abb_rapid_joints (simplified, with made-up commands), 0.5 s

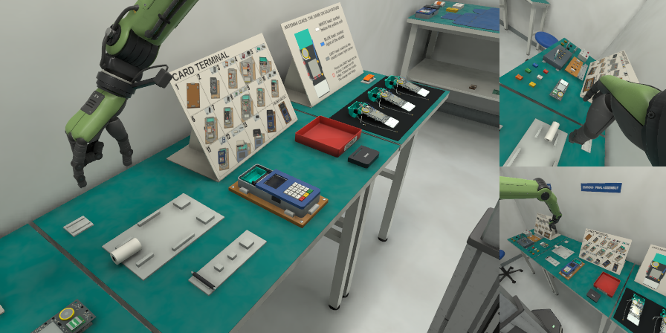R joints -53 87 62 28 86, 314 -651 1041, 1 0 -100, 100 1 1, 50, tips 15 3 125, 15 91 126, 6 43 74, -10 40 66. Torso joints 922. Base. Camera 550 -73 1443, -60 -56 -57, -69 73 0
MoveAbsJ [-52.7,86.6,62.1,28.4,86.0], v10, fine, tool0;
g_MoveTo 49.5;
Set_thumb [15.0,2.7,124.7];
Set_index [15.2,91.0,125.7];
Set_middle [6.2,43.3,74.3];
Set_ring [-10.1,40.2,66.3];
Set_torso [921.9];
Set_base [0.0,0.0,0.0];

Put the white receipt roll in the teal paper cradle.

MoveAbsJ [-52.7,86.5,62.3,28.2,85.9], v150, fine, tool0;
g_MoveTo 49.8;
Set_thumb [14.9,2.5,124.7];
Set_index [15.3,91.2,125.7];
Set_middle [6.2,43.8,74.3];
Set_ring [-10.1,40.6,66.2];
Set_torso [873.0];
